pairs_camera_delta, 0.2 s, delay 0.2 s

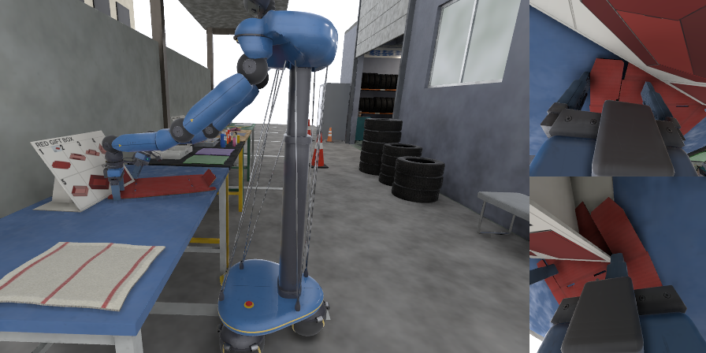R -686 -2 1491, -36 93 -8, -8 6 100, 0. L -651 72 1259, -6 93 36, -29 -36 89, 94. Base. Camera 1232, 3 -97 -26

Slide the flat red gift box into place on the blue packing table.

R: position x=+1 y=+2 z=-7 rotation rx=-0.3 ry=-0.2 rz=-0.1 | L: position x=+0 y=+2 z=+2 rotation rx=+0.7 ry=+0.0 rz=+0.1 grip=-1
